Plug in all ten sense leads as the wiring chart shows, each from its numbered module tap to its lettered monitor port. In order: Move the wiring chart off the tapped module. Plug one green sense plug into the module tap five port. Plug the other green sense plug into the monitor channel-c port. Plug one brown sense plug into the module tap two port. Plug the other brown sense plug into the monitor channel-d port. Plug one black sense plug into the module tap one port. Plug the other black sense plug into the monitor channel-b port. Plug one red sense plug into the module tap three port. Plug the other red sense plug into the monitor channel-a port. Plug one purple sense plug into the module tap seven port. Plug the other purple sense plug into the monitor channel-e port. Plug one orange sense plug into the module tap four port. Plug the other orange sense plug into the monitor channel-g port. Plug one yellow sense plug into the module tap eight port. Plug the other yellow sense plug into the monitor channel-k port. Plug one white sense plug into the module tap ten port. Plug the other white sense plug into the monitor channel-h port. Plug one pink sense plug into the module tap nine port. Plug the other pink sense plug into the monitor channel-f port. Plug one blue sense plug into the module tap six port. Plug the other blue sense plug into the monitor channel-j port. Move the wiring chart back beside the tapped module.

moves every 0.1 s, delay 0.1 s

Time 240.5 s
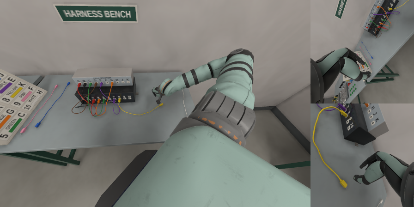C553 R512641364516598511442500581015t513520604i513559606m505537562e581555339 L354570249475597498509500400015t513480604i513441605m505464562e388537158 E451551

R512526499
R504515499
R501506499
hold
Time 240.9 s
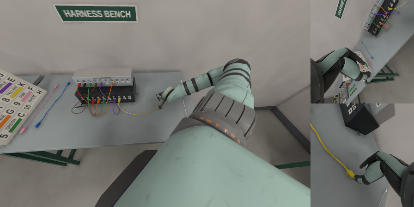C553 R514647364516598511443500582015t513520604i513559606m505537562e582562337 L354570248475597498509500400015t513480604i513441605m505464562e388537158 E451551

hold
hold
R501508500
R500517500500499500500
R500517500
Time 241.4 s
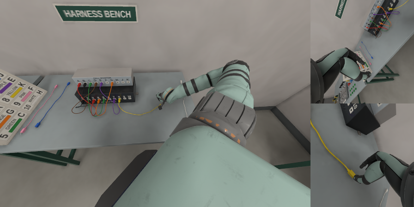C553 R513651365516598512443500582015t513520604i513559606m505537562e581566337 L354570248475597498509500400015t513480604i513441605m505464562e388537158 E451551

R500512500
R500507499
R501502499
hold
